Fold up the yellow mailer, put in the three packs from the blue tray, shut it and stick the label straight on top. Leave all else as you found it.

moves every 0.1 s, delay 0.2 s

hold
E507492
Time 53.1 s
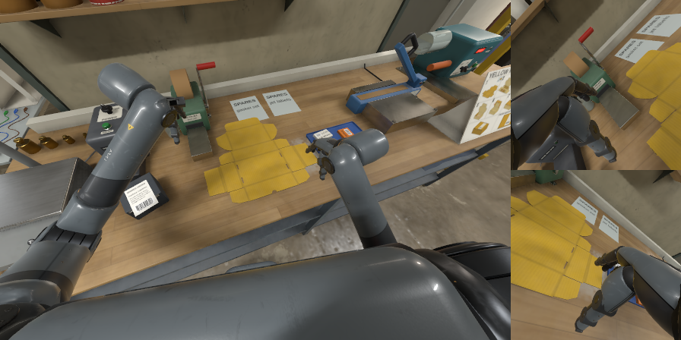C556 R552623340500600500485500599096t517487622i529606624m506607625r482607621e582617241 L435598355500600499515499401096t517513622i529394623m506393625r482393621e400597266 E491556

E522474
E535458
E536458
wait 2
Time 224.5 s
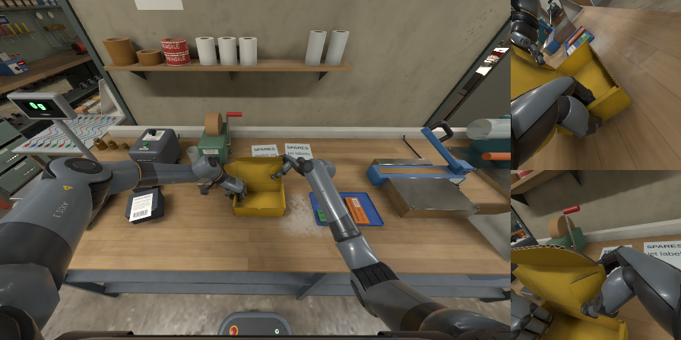C545 R517636383421562500500500600058t517509624i527584625m506584625r484584621e567618270 L476662360496600504400496499003t516461622i524443623m506441624r486440620e411566303 E500546

hold
hold
Rt501503499
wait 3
R512501492
R524501484
R532502485499498500500t500502501
R536502491499496500500t500501501
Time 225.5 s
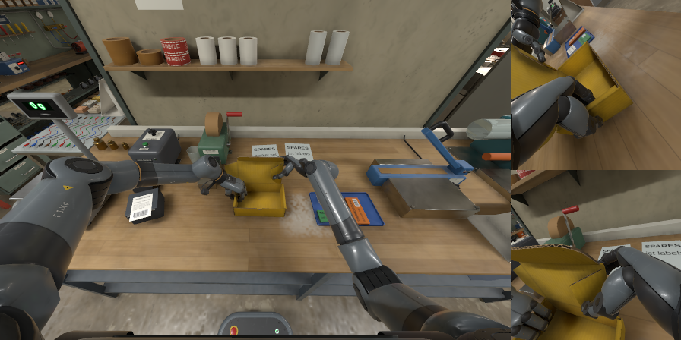C545 R521636380421562500500500600057t517511623i527584625m506584625r484584621e569618268 L476662360496600504400496499003t516461622i524442623m506441624r486440620e411566303 E500546

R537501493500495500500t500499501
R533502493500496500500t499498500
R520501496499497500500
R507501500t500498500
Rt500499500
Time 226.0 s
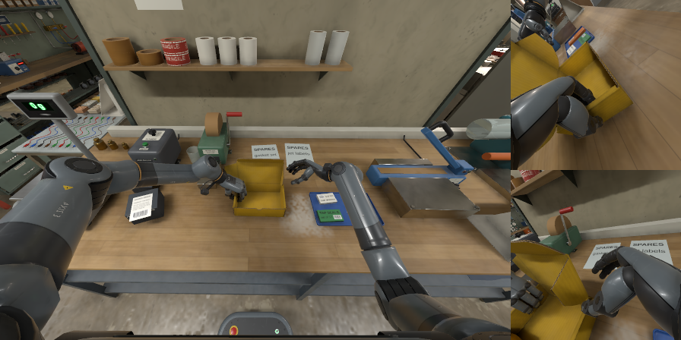C545 R539636374422562495494500600057t517511624i527584625m506584625r484584621e578617263 L476662360496600504400496499003t516461622i524443623m506441624r486440620e411566303 E500546

R499502503500500500500
R499501502
R501501501500499499500t500497500i500503500m500503500r500503500 Lt505473488i499515494m500509497r500503499
R511502498503494497500t500493500i501507500m500507500r499507500 L497508499t501490497i500505498m500503499r500501500
R521503496506488494500 L498504499t500501500i500499500m500499500r500499500
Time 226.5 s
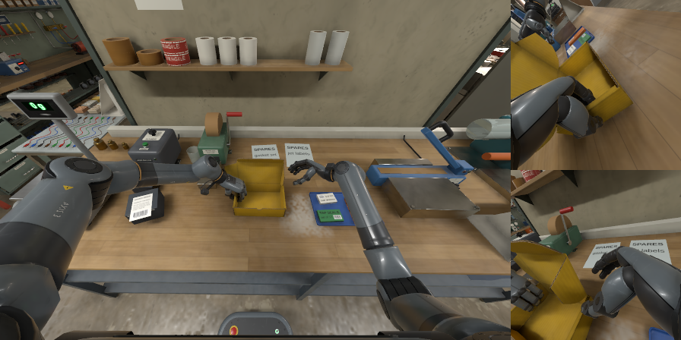C545 R540636374422562494493500600058t517510624i527584625m506584625r484584621e580617263 L476662360496600504400496499003t516461622i524442623m506441624r486440620e411566303 E500546

R526503494507485493500 L498501499t500501500i500499500m500499500r500499500
R526502493508484493500 L499497499500500500500t500502500i500498500m500498500r500498500
R526501491508484493500 L499493499t500502500i500498500m500498500r500498500
R526501490508485492500 L499488498500499498500t500507500i501494500m500494500r499494500
R526502491508485492500 L496483494499496494500t501515500i501488500m500489500r499489500
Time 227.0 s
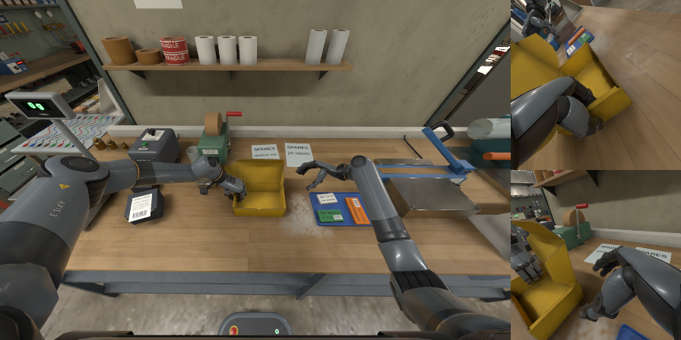C545 R550638370430570486472491596071t517503624i528590625m506591625r483591621e586613264 L475662359495600503400495499008t516464622i525440624m506439624r486439621e410565302 E500546

R526502491508485493500 L492479492498492489500t501518501i502483501m500484500r499488500
R525501491508485493500 L491478492499490487500t501519501i502481501m500482500r499487501
R525501491507484492500 L492478493500489486500t500514501i501487501r499487500
R525501491507484492500 L493480494501488486500i501494500r499491500
R526502491508485492500 L492484494502487487500
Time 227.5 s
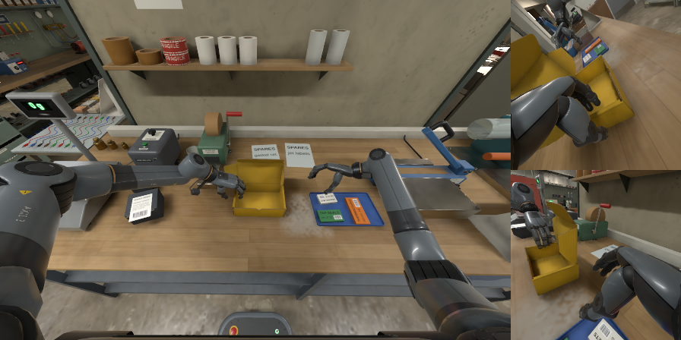C545 R565639365446582480445483581071t517503624i528590625m506591625r483591621e592607268 L473652356509600502401509489043t517482623i526422625m506423624r485425621e399562296 E500546

R526503490508485493500 L490488495503486488500
R525503490507485493500 L488491496502485489500
R525502491507485492500 L487494496502485489500
R525502491508485492500 L486495496502485489500
R526502490508485492500 L486496496502485490500
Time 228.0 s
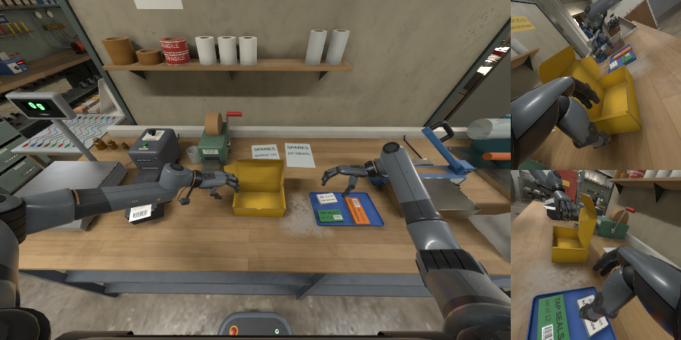C545 R581640359466592480419482557071t517503624i528590625m506591625r483591621e597600272 L469643353531594512413533463058t516491624i527416625m506416624r484416621e386567281 E500546

R525501490508484492500 L486495497503484490500
R526501490508484493500 L487495497502484489500
R526503489507485493500 L486496497501485490500
R526503490507485492500 L485496498500485490500
R525503490508485492500 L484496499498484490500
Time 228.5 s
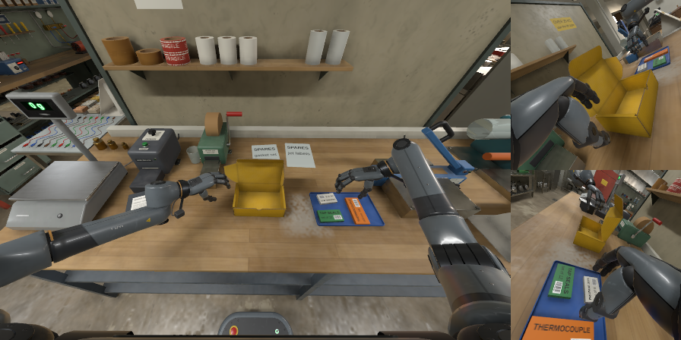C545 R596642354484598488405488528071t517503624i528590625m506591625r483591621e601595273 L462640352543586526435550442058t516491624i527416625m506416624r484416621e379578261 E500546

R525502490508485492500 L483497500496485490500
R524502490507486493500 L483498501493486490500
R515501494504491496500 L484498503490488491500
R505501498 L485498505488490492500
L487499506486493492500
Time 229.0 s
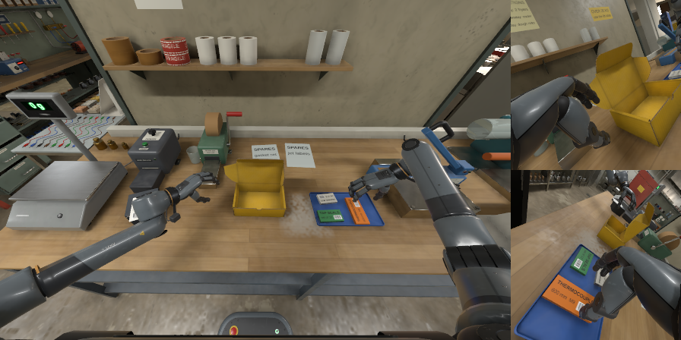C545 R610643350499600500400499501071t517503624i528590625m506591625r483591621e605592271 L453638352550580532463553424058t516491624i527416625m506416624r484416621e379588246 E500546

L491500505485496491500
L495500505485498491500
L499500504484500492500
L502500503484501492500
L502501504484502492500
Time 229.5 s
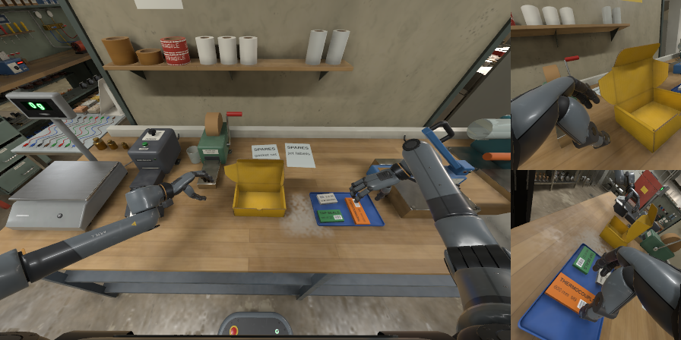C545 R610643349500600500400500500071t517503624i528590625m506591625r483591621e606592270 L449637354561578515478535409058t516491624i527416625m506416624r484416621e376578251 E500546

L502502504484503492500
L502501504484503491500
L503502503484503492500
L504502502485503493500
L503501501491502495500
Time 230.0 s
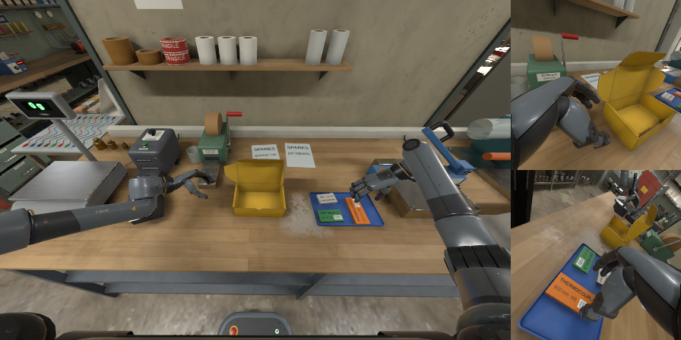C545 R610643349500600500400500500071t517503624i528590625m506591625r483591621e606592270 L450638355573567490478510403058t516491624i527416625m506416624r484416621e377563267 E500546

hold
hold
hold
hold
R500519496
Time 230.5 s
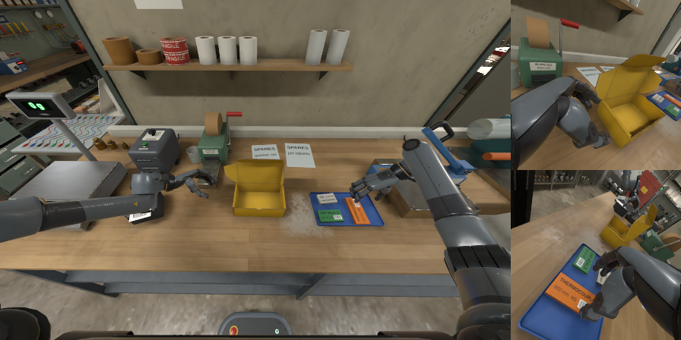C545 R610643349500600500400500500071t517503624i528590625m506591625r483591621e606592270 L451638356577561481476500403058t516491624i527416625m506416624r484416621e380561274 E500546

R500538492500501500500
R499540492
R500532495 L500500500
R500523498
R499516499
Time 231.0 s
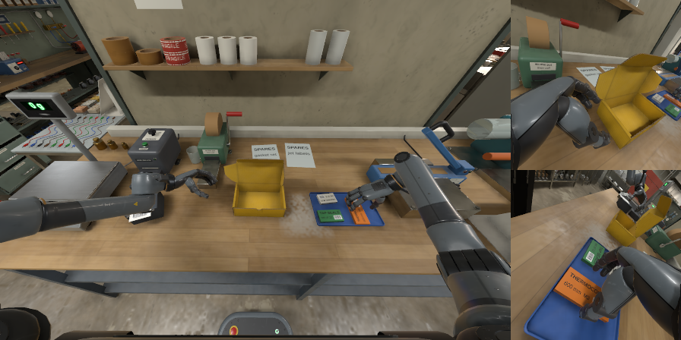C545 R610657347500600500400500501071t517503624i528590625m506591625r483591621e604595269 L451638355576562481476500403058t516491624i527416625m506416624r484416621e380561273 E500546

R500512500
R500509500
R500505500
hold
hold
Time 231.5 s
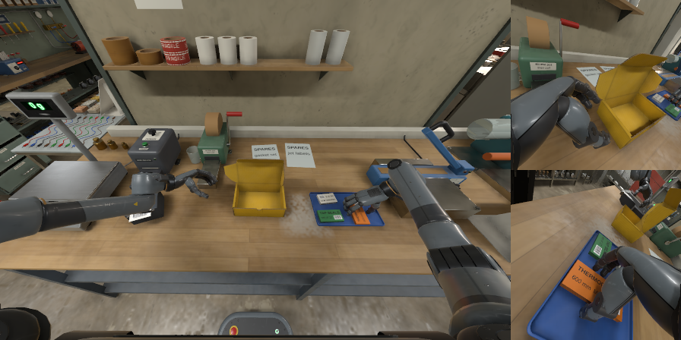C545 R610664346500600500400500501071t517503624i528590625m506591625r483591621e601596272 L451638356577562481476500403058t516491624i527416625m506416624r484416621e380561273 E500546

hold
Rt500504500i500496500m500495500r500495500
hold
Rt500504500i500495500r500495500
Rt500504500i500495500m500495500r500495500
Rt500504500i500495500m500495500r500495500
Rt500504500i500495500m500495500r500495500
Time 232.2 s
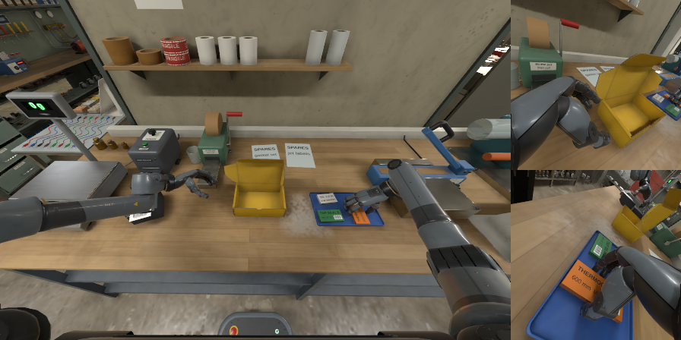C545 R610664347500600500400500501064t517506624i527586625m506588624r484586621e601596272 L451638356577562481476500403058t516491624i527416625m506416624r484416621e380561274 E500546

Rt500504500i500495500m500495500r500495500
Rt500505500i500495500m500495500r500495500
Rt500499500i500500499m500495500r500499500
Ri500501500m500495500r500501500
Rt500501500i500499500m500501500r500499500
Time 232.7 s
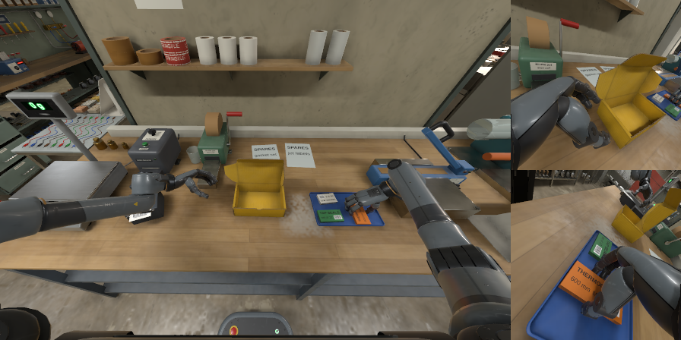C545 R610664347500600500400500501056t517508624i527580625m506581624r485579621e601596272 L451638356577562481476500403058t516491624i527416625m506416624r484416621e380561274 E500546

Rt500508500i500496500m500499500r500499500
Rt501515499i499492499m500498499
Rt501518498i499490499m500496499r500498500
R500489500r500497500
R500468500t501517498i499490499m500494499
R496452499500503500500
R490450497500507500500
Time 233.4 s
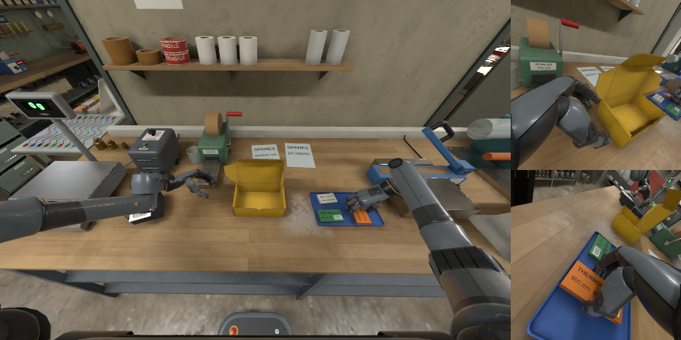C545 R610663346500600500400500501053t517511623i527580624m506580624r484580621e602596271 L451638355577562481476500403058t516491624i527416625m506416624r484416621e380561273 E500546

R481460496500511500500
R474474497500515500500
R471487497500518501500
R471495496500519501500
R470498495500519501500
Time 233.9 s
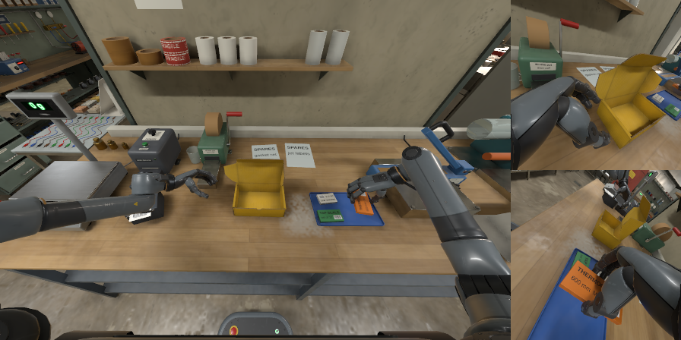C545 R601641345501600501402501520053t517510623i527579624m506579624r485579621e607598259 L451638356577562481476500403058t516491624i527416625m506416624r484416621e380561274 E500546

R470498495500518500500
R470498496500518500500
R470498496500518500500
R470499496500518501500
R471499496500518501500
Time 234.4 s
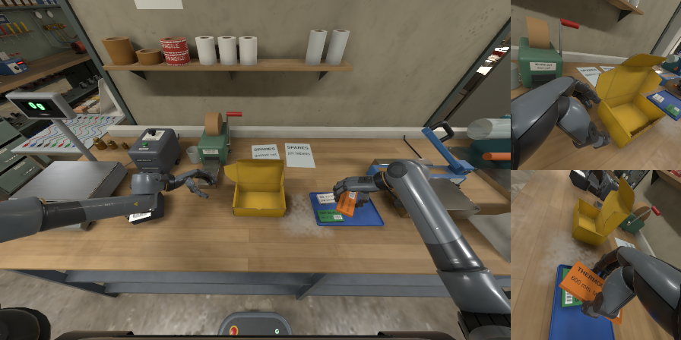C545 R585639343501600500415501553053t517510623i527579624m506579624r485579621e605605247 L451638356577562481476500403058t516491624i527416625m506416624r484416621e380561274 E500546

R471499496500519500500
R470498495500519500500
R470498495500518500500
R470498496500518500500
R470499496500518500500
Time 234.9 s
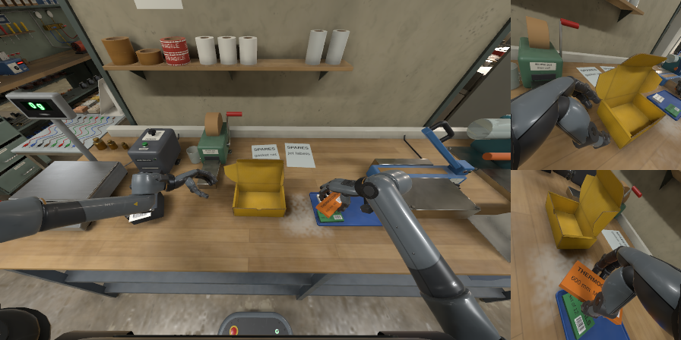C545 R570639341500600500436500577053t517510623i527579624m506579624r485579621e599611238 L451638356577562481476500403058t516491624i527416625m506416624r484416621e380561273 E500546

R471499496500518500500
R471498496500518500500
R470498496500518500500
R467498496500518499500
R464499497501518499500
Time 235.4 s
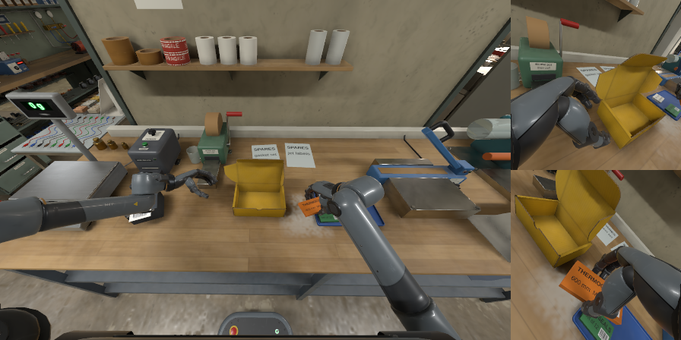C545 R554638339500600499466501594053t517510623i527579624m506579624r485579621e589618236 L451638356576562481476500403058t516491624i527416625m506416624r484416621e380561273 E500546

R459499499501517500500
R453500501500515500500
R449500505500511500500
R448502508500506500500
R450504515e482498534
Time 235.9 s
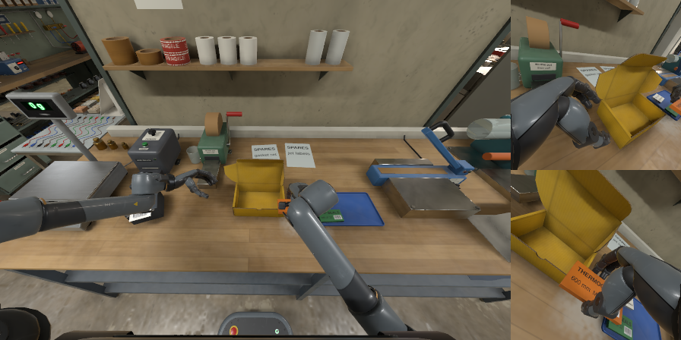C545 R533637338500600500498500600053t517510623i527579624m506579624r485579621e573624240 L451638356576562481476500403058t516491624i527416625m506416624r484416621e380561274 E500546

R454506524e494491544
R461508533500499500500e495487548
R468510539e495483548
R478508532e494485536
R490503516e497492516
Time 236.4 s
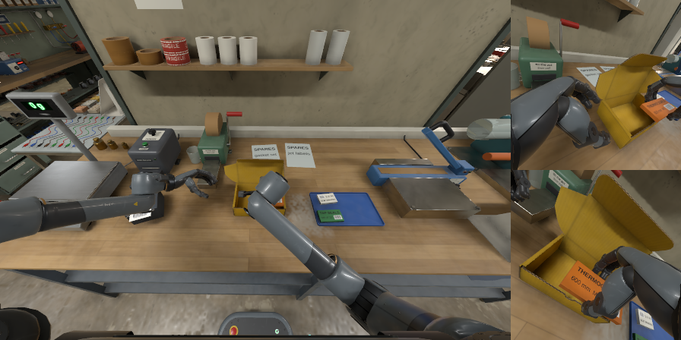C545 R505640350501600500503500600053t517510623i526579624m506579624r485579621e563622260 L451638356576562481476500403058t516491624i527416625m506416624r484416621e380561273 E500546

hold
R502499499
hold
hold
R500501501
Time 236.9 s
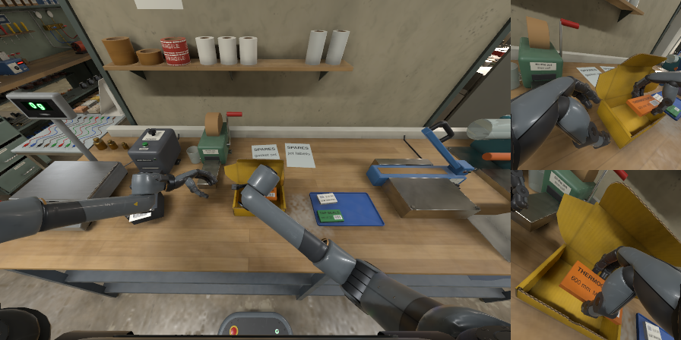C545 R501642356500600500503500600053t517510623i526579624m506579624r485579621e562618270 L451638356577562481476501403058t516491624i527416625m506416624r484416621e380561274 E500546

R500501502
hold
hold
hold
R499515502
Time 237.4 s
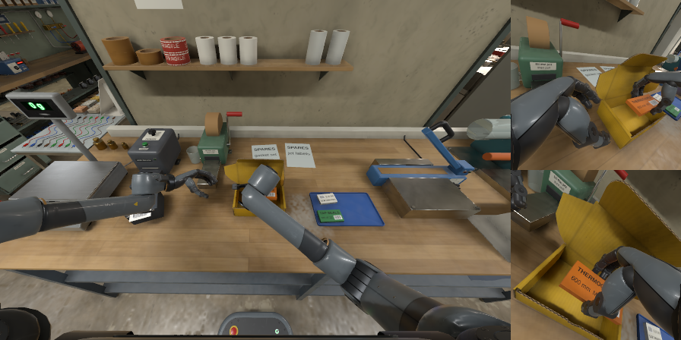C545 R501642357500600500503500600053t517510623i526579624m506579624r485579621e562618270 L451638356577562481476500403058t516491624i527416625m506416624r484416621e380561273 E500546

R498531504
R498537503
R500534501
R501528499
R500522499
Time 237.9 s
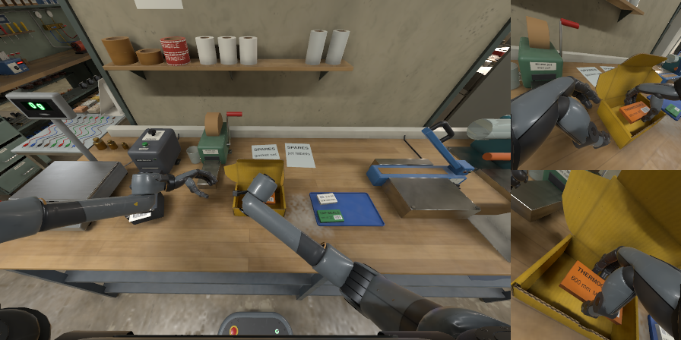C545 R500655358501600500503500600053t517510623i526579624m506579624r485579621e561619268 L451638355577562481476500403058t516491624i527416625m506416624r484416621e380561273 E500546

R500516500
R500512500
R500507500
Rt500517499m500495500r500497499
hold
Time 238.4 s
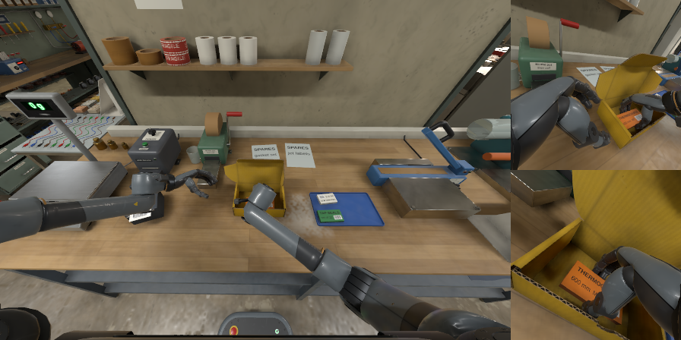C545 R500665358500600500503500600053t517510623i526579624m506579624r485579621e561620266 L451638356577562481476500403058t516491624i527416625m506416624r484416621e380561273 E500546

hold
Rt500513499i500493499m500497499r500498500
Rt500504500i500498500m500499500r500499500
Rt500499500i500501500m500501500r500501500
Ri500502500m500501500r500501500
Rt500499500i500503500m500502500r500502500
Rt500499500i500503500m500503500r500503500
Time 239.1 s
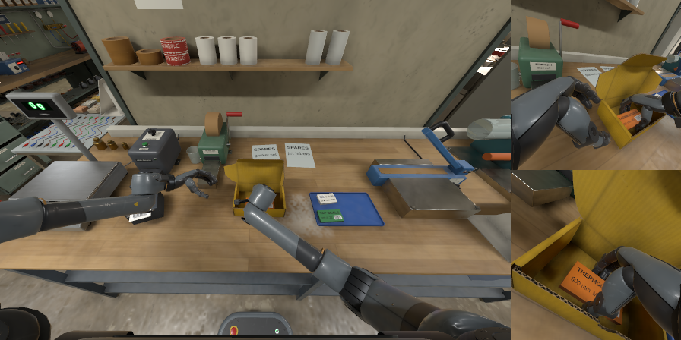C545 R500665358500600500503500600055t516508624i526579624m506580624r485579621e561620266 L451638356577562481476500403058t516491624i527416625m506416624r484416621e380561274 E500546

Rt501497500i501506500m500507500r499506500
Ri501507500m500507500
Rt501499500i501506500m500507500
Rt500501500i500504500
R500497500t500502500i500500501
R500478500i500498500m500502501
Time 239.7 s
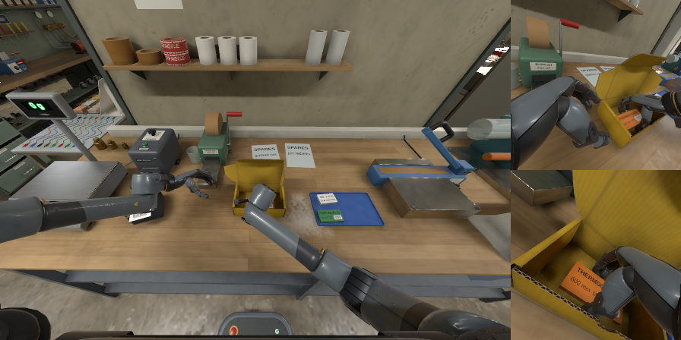C545 R501665358500600500503500600065t517505624i527586624m506586624r484586621e561620266 L451638356577562481476500403058t516491624i527416625m506416624r484416621e380561274 E500546

R501457499m500499500e504496508
R503449495m500498500
R508453488m500497500
R516466475
R526480464
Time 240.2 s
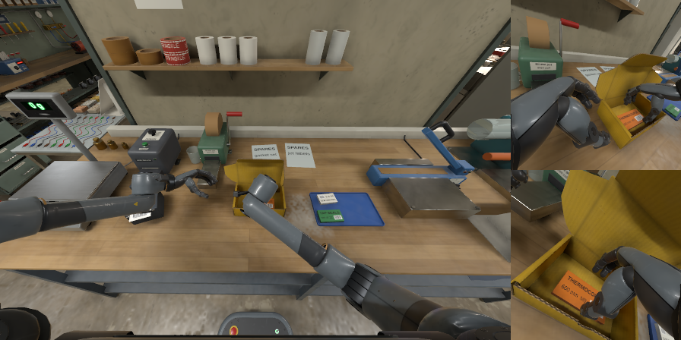C545 R501650357500600500503500600064t517507624i527586624m506588624r484586621e562619268 L451638355577561481476500403058t516491624i527416625m506416624r484416621e380561273 E500546

R536488463
R542492469
R548495479499499500500e535498471
R551498488499497500500e537493474
R548500497499491499500e536488478
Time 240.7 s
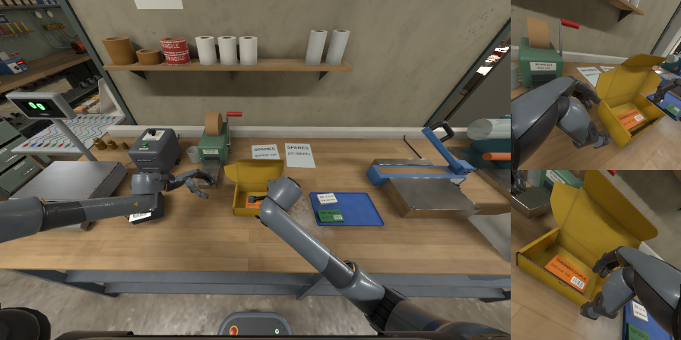C545 R516638342500600501503499600063t517507624i527586624m506586625r484586621e574622255 L451638356577561481476501403058t516491624i527416625m506416624r484416621e380561274 E500546

R543501503499485499500
R535501507500483500500
R527502508500482500500
R522502510500482500500
R519502510500482500500
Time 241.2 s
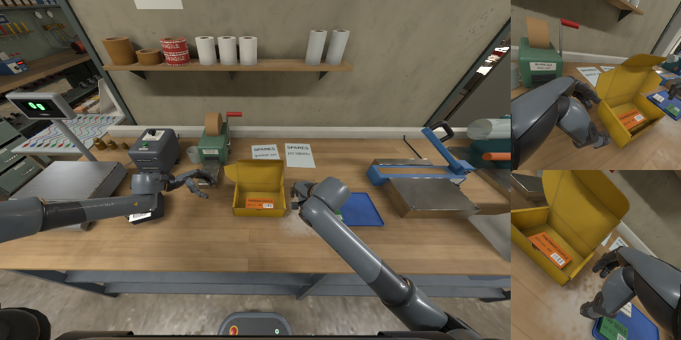C545 R540638340500600500483500599063t517507624i527586624m506586625r484586621e593615244 L451638356577562481476500403058t516491624i527416625m506416624r484416621e380561274 E500546

R518502510500482500500
R518502511500482500500
R517502511500481501500
R517502510500481501500
R517502510500482500500
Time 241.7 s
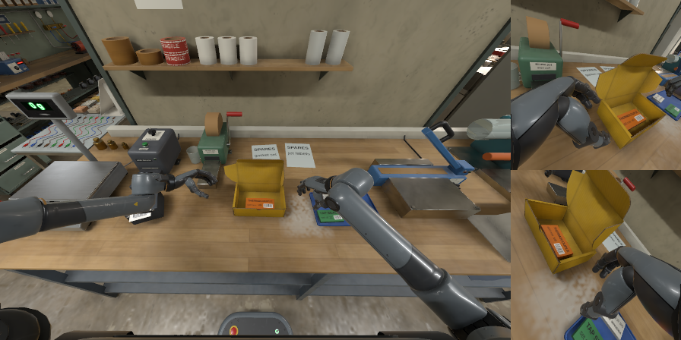C545 R551639346501600500450500587063t517507624i527586624m506586625r484586621e603606246 L451638356577562481476500403058t516491624i527416625m506416624r484416621e380561273 E500546

R517502511500482500500
R517503511500482500500
R518503510500482500500
R518502510500481500500
R517502511500481500500
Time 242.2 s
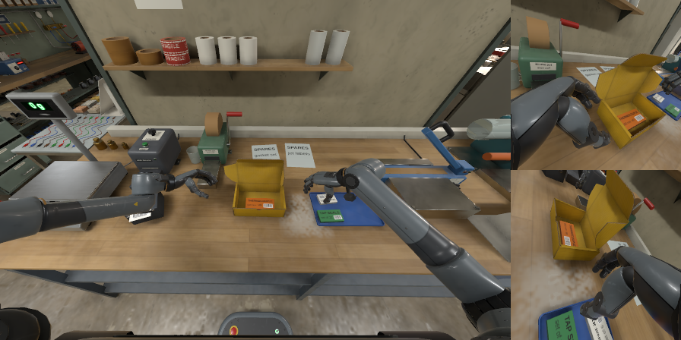C545 R560641352500600500423500564063t517507624i527586624m506586625r484586621e608599254 L451638356577562481476500403058t516491624i527416625m506416624r484416621e380561274 E500546

R517502511500482500500
R517502510500482500500
R517502510500482500500
R517502511500482500500
R517502511500481500500
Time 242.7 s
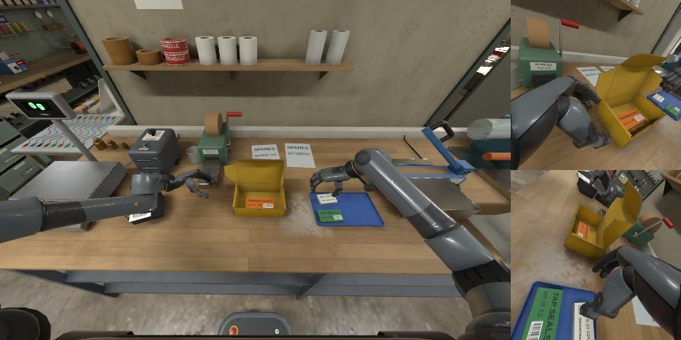C545 R570642357500600500406500534063t517507624i527586624m506586625r484586621e607594264 L451638356576562481476500403058t516491624i527416625m506416624r484416621e380561273 E500546

R517502510500481500500
R517503511500482500500
R516502510500483499500
R510501506500489499500
hold
